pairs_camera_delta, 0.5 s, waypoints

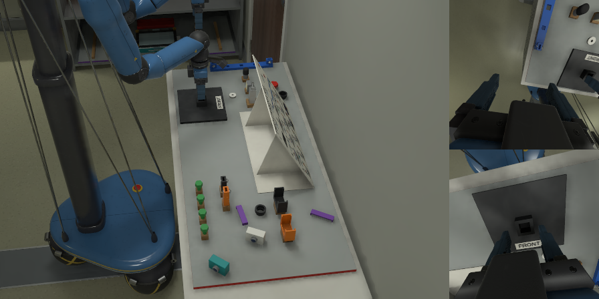R -92 -224 2045, -1 72 69, -12 -69 72, 56. L -109 -525 2147, -1 72 70, 13 69 -71, 94. Base. Camera 1348, 0 -72 -70

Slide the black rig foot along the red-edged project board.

R: position x=+1 y=+34 z=+34 | L: position x=+0 y=+0 z=+0 | base forward=+0 left=+0 turn_left=+0.0
